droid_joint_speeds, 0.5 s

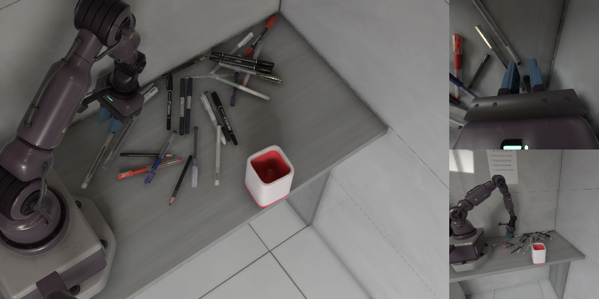R joints -18 51 15 113 0 34 16, 244 188 37, -36 2 -93, -22 97 11, 21. Camera 6 -539 1248, 29 38 -88, 82 -57 2

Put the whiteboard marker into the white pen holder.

[-0.06, 0.04, -0.06, 0.01, -0.03, -0.24, 0.03, 0.77]
